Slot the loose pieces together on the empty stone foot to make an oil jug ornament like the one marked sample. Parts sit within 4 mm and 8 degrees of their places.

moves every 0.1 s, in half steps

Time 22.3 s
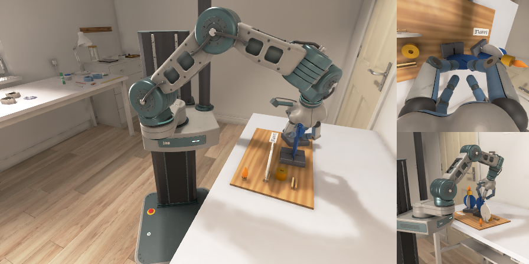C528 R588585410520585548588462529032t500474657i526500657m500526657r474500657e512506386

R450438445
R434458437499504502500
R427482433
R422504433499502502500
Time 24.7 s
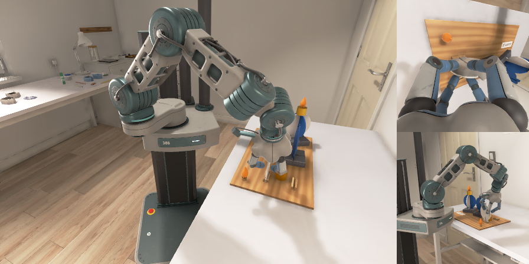C528 R556600385522586546590464525032t500474657i526500657m500526657r474500657e489507378

Rt500505500i496500500m500495500r505500500
hold
Rt500505500m500495500
Rt500505500i496500500m500495500r505500500
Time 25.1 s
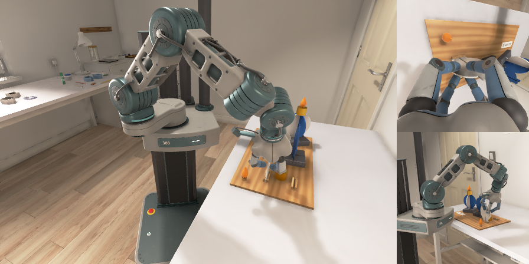C528 R556600385522586546590464525022t500480657i522500657m500521657r479500657e489507378

Rt500505500m500495500r505500500
Rt500505500i496500500m500495500r505500500
Rt500505500i496500500m500495500r505500500
Rt500505500i496500500m500495500r505500500
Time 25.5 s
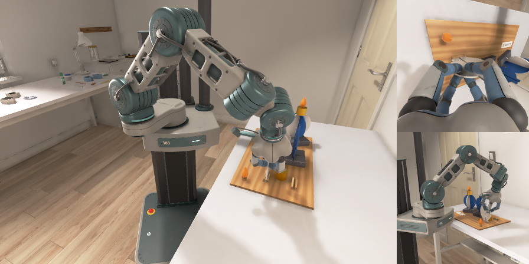C528 R556600385522586546590464525010t500486658i518500657m500515658r485500658e489507378

Rt500501500i496500501m500495500r505500500
Ri496500501m500499500r499500500
Ri495500500m500500499r499500499
Rt500506497i494500497m500492496r509500496
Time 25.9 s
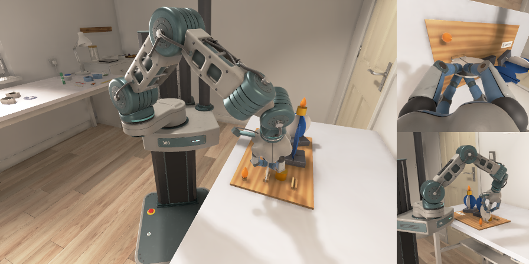C528 R556600385522586546590464525010t500486658i514500658m500514658r484500658e489507378

Rt500514493i485500490m500480489r521500489
Rt500520489i475500483m500471482r530500482
Rt500520488i474500481m500471480r529500480
Ri475500483r528500481
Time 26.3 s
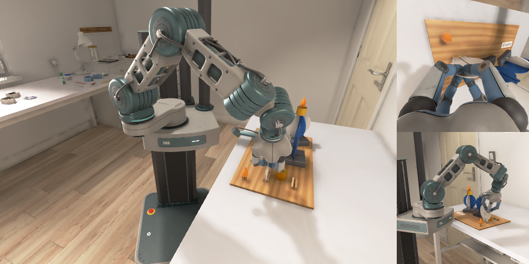C528 R556600385522586546590464525004t500488657i513500656m500511657r488500657e489507378

Rm500472481
Rt500518489
hold
R500496500
R500484500
R500470500
